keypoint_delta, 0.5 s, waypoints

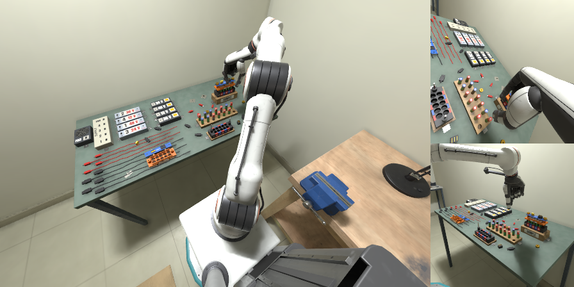R 98 459 786, -2 100 2, -86 -3 51, 21, tips 21 36 177, 21 96 178, 9 62 106, -14 57 94, -30 56 84. Base. Camera 718, 0 80 60, 100 0 0

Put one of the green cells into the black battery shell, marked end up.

R500645499t500500500i499501500m500500500r500500500l500500500 B500500500
